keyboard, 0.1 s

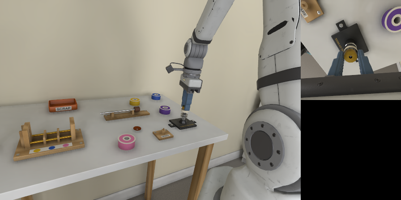R 167 240 637, 0 100 0, -12 0 99, 28. Base. Camera 324, 3 34 94, 100 -9 0

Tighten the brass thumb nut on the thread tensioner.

> x28
